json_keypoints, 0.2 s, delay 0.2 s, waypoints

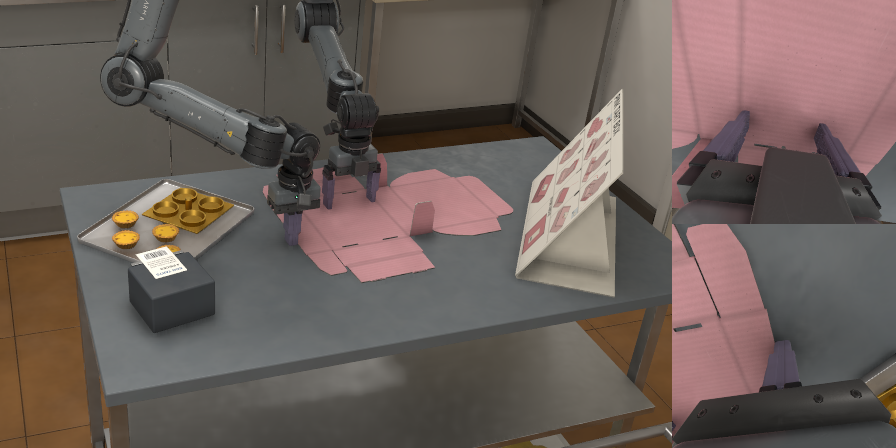R 262 -227 12, -1 -1 -100, -61 -79 2, 0. L 287 -20 15, 0 0 -100, -61 -79 0, 94. Base. Camera 1052 -1631 1006, -38 77 -51, 88 47 6
{"right": {"points": [263.6, -225.6, 132.1, 268.6, -219.2, 11.9, 256.4, -235.0, 12.3]}, "left": {"points": [287.5, -19.7, 134.8, 252.7, -64.7, 14.8, 322.1, 25.6, 14.8]}, "base": [0.0, 0.0, 0.000]}

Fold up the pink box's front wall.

{"right": {"points": [266.9, -221.9, 140.1, 273.1, -214.4, 20.1, 260.6, -230.6, 20.1]}, "left": {"points": [286.2, -18.1, 125.0, 251.5, -63.0, 4.9, 320.9, 27.4, 5.1]}, "base": [0.5, 0.4, 0.001]}
